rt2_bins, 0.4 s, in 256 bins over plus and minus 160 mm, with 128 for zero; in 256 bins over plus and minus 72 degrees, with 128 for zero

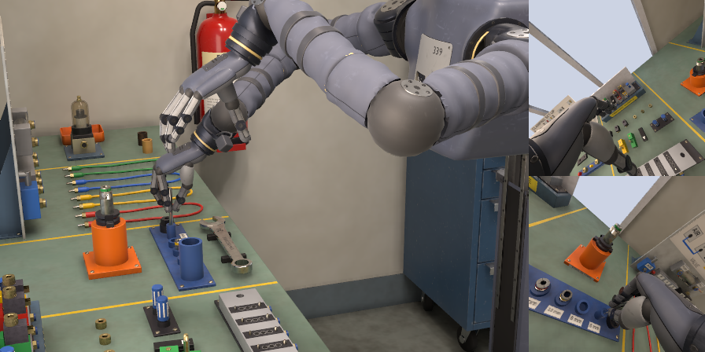R 546 -298 80, 11 -8 -99, 99 -9 11, 1, tips 15 37 125, 21 52 126, 4 53 126, -12 51 122, -27 53 110. L 541 117 334, 0 0 -100, -100 0 0, 96, tips 15 12 123, 21 -106 124, 4 -106 125, -13 -107 122, -28 -104 102. Base. Camera 776 1385 697, -23 -92 -31, -97 25 -2

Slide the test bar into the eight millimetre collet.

0 128 128 137 128 128 128 255 128 133 127 128 127 128 128 124 128 128 128 128 128 127 127 128 128 128 128 128 128 0 128 128 128 128 128 128 128 128 128 128 128 128 128 128 128 128 128 128
